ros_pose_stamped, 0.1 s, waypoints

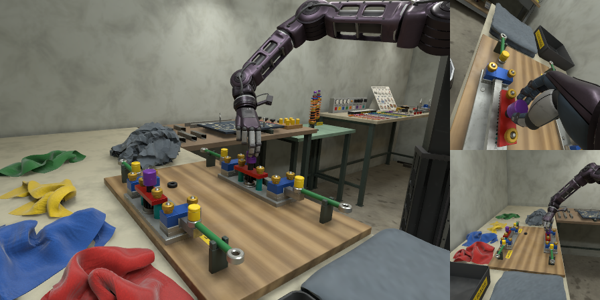R 176 -565 129, -1 1 -100, 87 49 0, 22, tips 14 20 105, 21 54 106, 5 54 105, -8 35 49, -18 34 45. Base. Camera 877 -339 319, -89 -39 -25, -41 91 3
pose: {position: {x: 0.1758, y: -0.5652, z: 0.1289}, orientation: {x: -0.504, y: -0.864, z: -0.004, w: 0.005}}
gripper: {position: 0.0215}
thumb: {thumb_x: 0.0136, thumb_y: 0.0199, thumb_z: 0.1047}
index: {index_x: 0.0210, index_y: 0.0535, index_z: 0.1060}
middle: {middle_x: 0.0050, middle_y: 0.0544, middle_z: 0.1055}
ring: {ring_x: -0.0083, ring_y: 0.0353, ring_z: 0.0492}
little: {little_x: -0.0183, little_y: 0.0344, little_z: 0.0446}
base: {forward: 0.0000, left: 0.0000, turn_left: 0.000}

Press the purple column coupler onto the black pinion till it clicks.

pose: {position: {x: 0.1755, y: -0.5652, z: 0.1282}, orientation: {x: -0.503, y: -0.864, z: 0.002, w: 0.000}}
gripper: {position: 0.0064}
thumb: {thumb_x: 0.0141, thumb_y: 0.0290, thumb_z: 0.1027}
index: {index_x: 0.0198, index_y: 0.0484, index_z: 0.1047}
middle: {middle_x: 0.0046, middle_y: 0.0490, middle_z: 0.1041}
ring: {ring_x: -0.0083, ring_y: 0.0349, ring_z: 0.0495}
little: {little_x: -0.0178, little_y: 0.0342, little_z: 0.0439}
base: {forward: -0.0001, left: -0.0002, turn_left: 0.000}
